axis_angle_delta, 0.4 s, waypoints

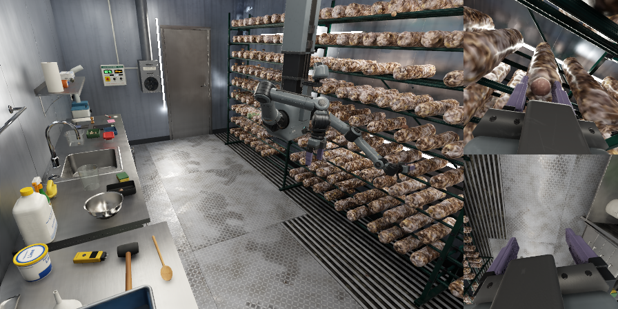R 435 -385 1269, 0 0 -100, 0 -100 0, 94. L 673 582 1004, 28 96 -8, 94 -26 24, 48. Base. Camera 1019 -1498 1823, -67 62 -41, 67 74 2

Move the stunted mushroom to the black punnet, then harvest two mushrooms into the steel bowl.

right position: 0.0 0.0 0.0
left position: 0.0 0.0 0.0; gripper: 4.1
base: 0.0 0.0 0.0
